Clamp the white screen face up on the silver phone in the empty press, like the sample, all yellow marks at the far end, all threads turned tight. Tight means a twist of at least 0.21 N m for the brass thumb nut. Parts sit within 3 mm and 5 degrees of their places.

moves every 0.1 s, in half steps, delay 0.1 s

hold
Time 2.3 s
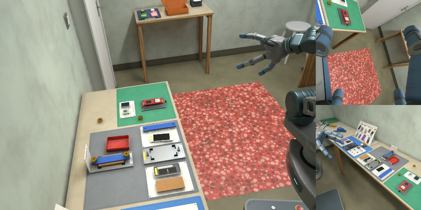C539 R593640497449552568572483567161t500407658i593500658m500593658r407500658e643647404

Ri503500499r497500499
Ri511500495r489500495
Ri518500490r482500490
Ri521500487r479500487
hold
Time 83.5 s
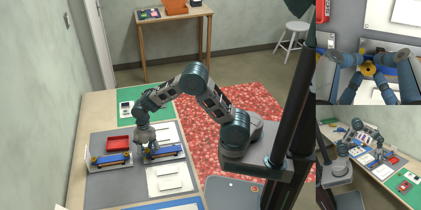C539 R469741462500600500588501452031t500476657i525500657m500526657r475500657e524631445

R500500500499524498500t500499500i496500500m500496500r505500500
R502500499499558498500i496500500m500496500r500500499e503508497
R500500500500594500500t500504499i496500499m500496499r505500498
R500500500501612502500t500509497i490500495m500490495r512500494
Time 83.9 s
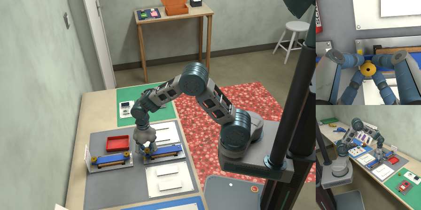C539 R470741462500600500569500428027t500476657i522500658m500522657r477500658e524632445

R500500500500614500500t500513494i484500491m500484491r518500491
R500500500500614500500i484500491m500484491r518500491
R500498500500616500500t500511495m500485492
R500498500500616500500e505506496
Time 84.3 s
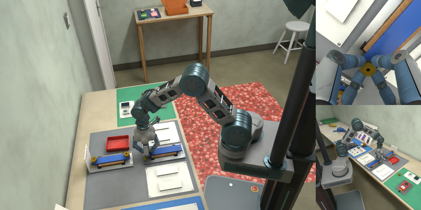C539 R469741462500600500494500400023t500479657i521500656m500520656r479500657e524632445

R500498500498614501500
R500498500498614501500
R501498502500616500500
R500498500500616500500
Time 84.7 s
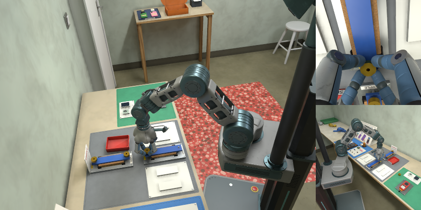C539 R469741462500600500416500446023t500479657i521500656m500520656r479500657e525633444

R500498500500614500500
R501498502498614501500e504504500
R500498500498616501500
R502498499498616501500
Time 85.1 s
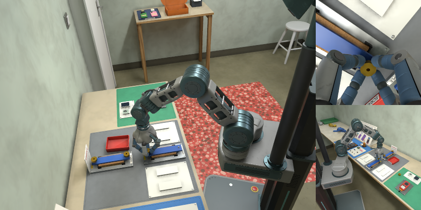C539 R469741462500600500401500516023t500479657i521500656m500521656r479500657e525633444

R500498500500614500500
R502498499500614500500e503504497
R502498499498616501500
R502498499498616501500
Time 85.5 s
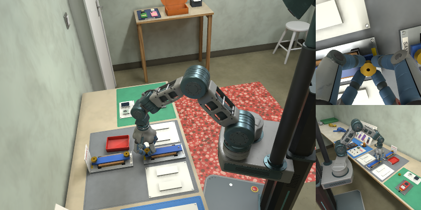C539 R469741462500600500455500589023t500479657i521500656m500521656r479500657e525634444

R500498500500614500500
R500498500500614500500
R500496500500614500500i485501493r517501492e505504498
R500496500500616500500
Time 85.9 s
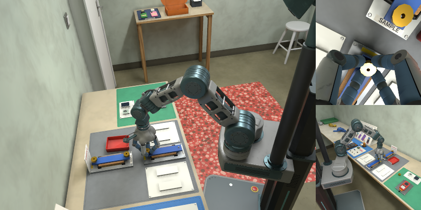C539 R469741462500600500526500597023t500479657i521500656m500521656r479500657e525634444

R500498500501616502500i485501493m501485493r517501492
R500498500501616502500i485501493m501485493r517501492
R500496500500614500500i485501493m501485493r517501492
R500498500500614500500t500511495i485502492m501485492r517502491e503506497
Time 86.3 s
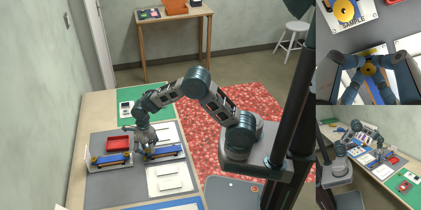C539 R469741462500600500593500536023t500479657i521500657m500521656r479500657e526635444

R500498500500608500500i485502492m501485492r517502491
R500496500500570500500i485502492m501485492r517502491
R500498500500526500500i485502493m501485493r517502492
Ri485502493m501485493r517502492
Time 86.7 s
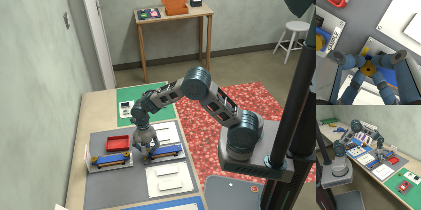C539 R469742462500600500599500486023t500479657i521500656m500521656r479500657e526635444

Ri485502493m501485493r517502492
R500498500500500500500i485502492m501485492r517502491
Ri485502492m501485492r517502491
Rt500506497i492501496m501492496r509501496
R500496500500498500500t500501500i500500501m500500501r500500501
R500498500500496500500t500498500i502500500m500502500r498500500
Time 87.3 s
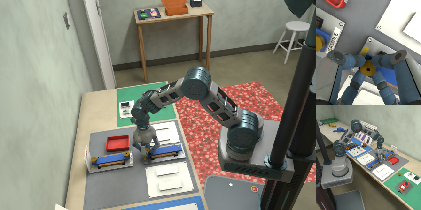C539 R469741462500600500599500485023t500479657i521500657m500521656r479500657e526635443

R500500500500492500500t500496500i504500500m500504500r496500500
R500500500500468500500r497500499
R500500500500430500500
R503500501500404500500t500498500i502500500m500502500r498500500
